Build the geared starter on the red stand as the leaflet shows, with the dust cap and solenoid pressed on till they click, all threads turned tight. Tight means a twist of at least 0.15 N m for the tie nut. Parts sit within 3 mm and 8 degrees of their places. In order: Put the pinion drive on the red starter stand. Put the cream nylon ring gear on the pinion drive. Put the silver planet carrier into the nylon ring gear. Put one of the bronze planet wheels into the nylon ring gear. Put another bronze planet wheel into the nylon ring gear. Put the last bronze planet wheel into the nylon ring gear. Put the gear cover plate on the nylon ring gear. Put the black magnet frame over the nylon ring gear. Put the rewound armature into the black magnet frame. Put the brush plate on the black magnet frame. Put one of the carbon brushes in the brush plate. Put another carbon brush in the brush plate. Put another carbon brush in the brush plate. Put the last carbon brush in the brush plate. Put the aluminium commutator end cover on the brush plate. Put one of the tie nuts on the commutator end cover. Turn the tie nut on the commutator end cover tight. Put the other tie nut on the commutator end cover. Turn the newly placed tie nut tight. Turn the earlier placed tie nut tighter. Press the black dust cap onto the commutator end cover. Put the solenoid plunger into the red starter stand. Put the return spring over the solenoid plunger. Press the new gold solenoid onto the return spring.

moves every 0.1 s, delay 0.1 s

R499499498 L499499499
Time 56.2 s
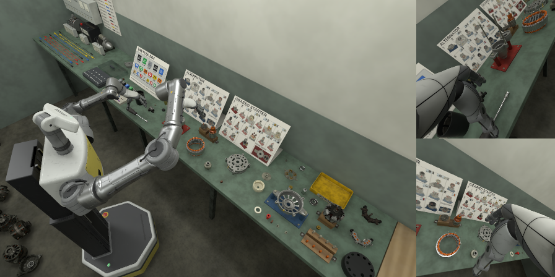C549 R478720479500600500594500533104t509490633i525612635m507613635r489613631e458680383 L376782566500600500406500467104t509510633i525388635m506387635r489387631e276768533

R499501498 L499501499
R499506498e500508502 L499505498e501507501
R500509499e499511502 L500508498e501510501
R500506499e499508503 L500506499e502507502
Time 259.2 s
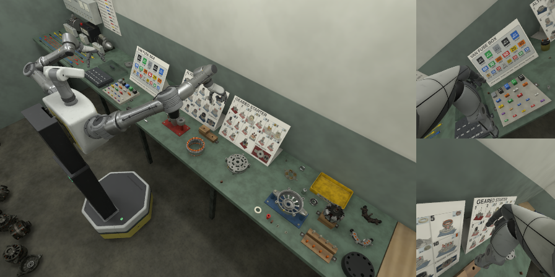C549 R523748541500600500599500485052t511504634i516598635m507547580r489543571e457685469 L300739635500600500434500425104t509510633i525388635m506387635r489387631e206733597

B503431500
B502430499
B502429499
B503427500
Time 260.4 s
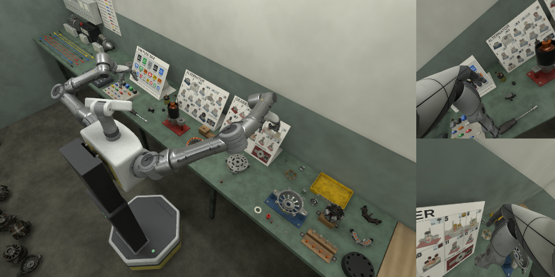C549 R596748480500600500599500484052t511504634i516598635m507547580r489543571e529685409 L373739575500600500433500426104t509510633i525388635m506387635r489387631e279733538

B502442500
B502445500
B502449500
B502454499
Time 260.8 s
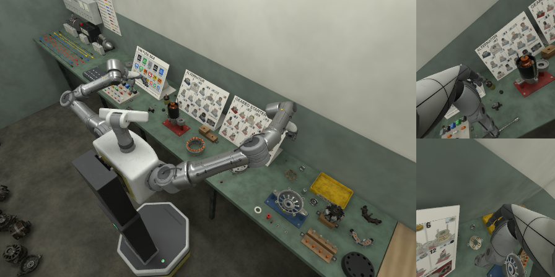C549 R615748464499600500599501484052t511504634i516598635m507547580r489543571e549685392 L393739559500600500433500426104t509510633i525388635m506387635r489387631e299733522

B502458499
B501463500
B501468500
B501474500
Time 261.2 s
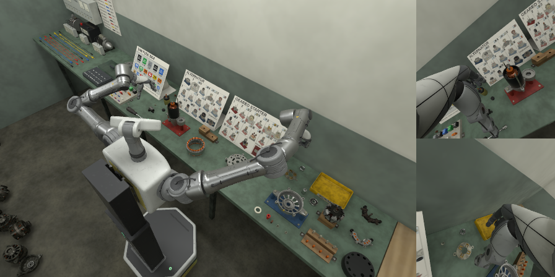C549 R629749453499600500599501484052t511504634i516598635m507547580r489543571e563685380 L407739548500600500433500426104t509510633i525388635m506387635r489387631e314733510

B501479500
B500485500
B500491500
hold
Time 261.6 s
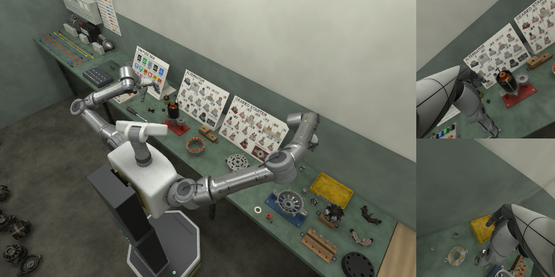C549 R636749447499600500599501484052t511504634i516598635m507547580r489543571e571685374 L413738542500600500433500426104t509510633i525388635m506387635r489387631e321733503

hold
hold
hold
hold
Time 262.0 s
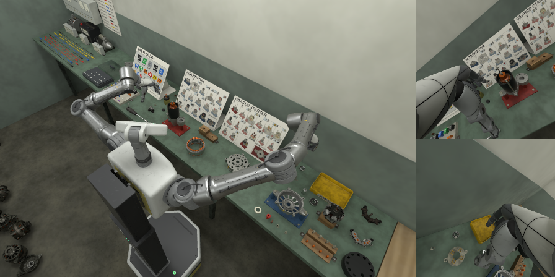C549 R635748447500600500599500484052t511504634i516598635m507547580r489543571e571685373 L413739543500600500433500426104t509510633i525388635m506387635r489387631e322733503

hold
R500512498
R499526498
R499537498
